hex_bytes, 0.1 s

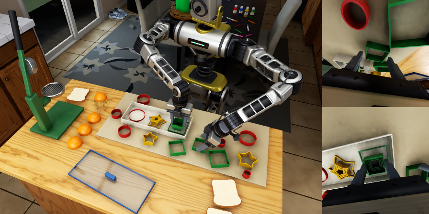R 81 853 778, 0 100 0, 94 0 -35, 51. L 178 858 659, -46 87 18, -36 1 -93, 70. Base. Camera 1843, 0 69 72, 100 1 0

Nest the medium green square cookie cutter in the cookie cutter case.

8077FE838800800800A008118018208008008005C7800800800
